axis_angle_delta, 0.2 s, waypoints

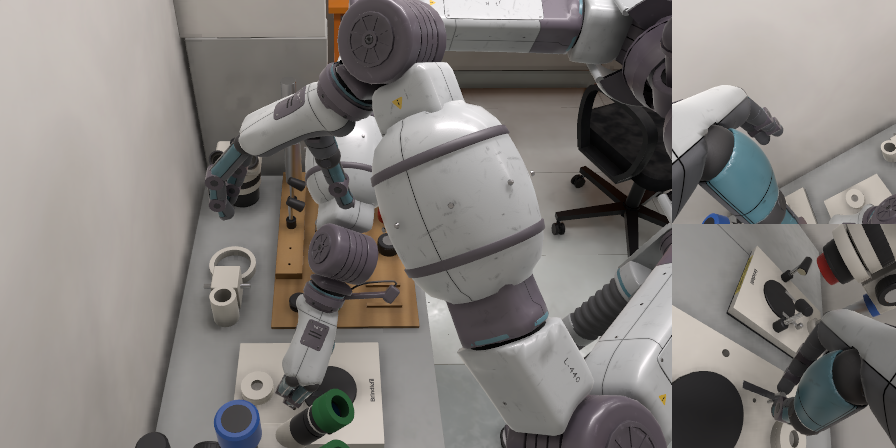R 687 275 929, 33 -9 -94, 27 96 0, 0, tips 21 49 153, 24 76 154, 9 55 79. L 675 268 1347, 0 0 -100, -100 0 0, 119, tips 22 14 152, 30 -130 154, 6 -130 154. Base. Camera 618 868 1893, 0 -71 -70, -100 1 0

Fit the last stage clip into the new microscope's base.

right position: -0.1 0.3 -1.5; rotation: 0.60 -0.76 0.24 0.4; thumb: 0.0 0.2 -0.1; index: 0.0 -0.2 -0.1; middle: 0.0 0.0 0.0
left position: 0.0 -0.1 0.0; rotation: -0.72 0.35 0.60 0.1
base: 0.0 0.0 0.0
